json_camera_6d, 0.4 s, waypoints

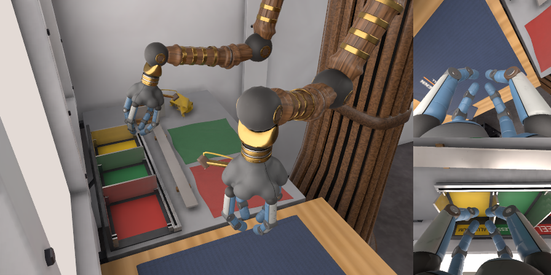R -254 -34 1295, -30 86 40, -38 28 -88, 28, tips 0 -24 178, 24 0 179, 0 24 178, -24 0 179. L 101 185 790, 2 84 54, -48 -47 74, 28, tips 0 24 179, 23 0 179, 0 -23 178, -23 0 178. Base. Camera 794, -2 -84 -54
{"right": {"position": [-0.254, -0.034, 1.295], "rotation": [0.875, 0.419, -0.241, -0.376, 0.278, -0.884], "gripper": 0.028, "thumb": [0.000, -0.024, 0.178], "index": [0.024, 0.000, 0.179], "middle": [0.000, 0.024, 0.178], "ring": [-0.024, 0.000, 0.179]}, "left": {"position": [0.101, 0.185, 0.790], "rotation": [-0.878, 0.275, -0.391, -0.477, -0.467, 0.744], "gripper": 0.028, "thumb": [0.000, 0.024, 0.179], "index": [0.023, 0.000, 0.179], "middle": [0.000, -0.023, 0.178], "ring": [-0.023, 0.000, 0.178]}, "base": [0.000, 0.000, 0.000]}

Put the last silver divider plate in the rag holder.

{"right": {"position": [-0.260, -0.117, 1.422], "rotation": [0.827, 0.527, -0.194, -0.335, 0.186, -0.924], "gripper": 0.028, "thumb": [0.000, -0.024, 0.178], "index": [0.023, 0.000, 0.179], "middle": [0.000, 0.024, 0.178], "ring": [-0.025, 0.000, 0.179]}, "left": {"position": [0.101, 0.185, 0.790], "rotation": [-0.878, 0.274, -0.392, -0.477, -0.466, 0.745], "gripper": 0.028, "thumb": [0.000, 0.025, 0.178], "index": [0.023, 0.000, 0.179], "middle": [0.000, -0.023, 0.179], "ring": [-0.023, 0.000, 0.179]}, "base": [0.000, 0.000, 0.000]}
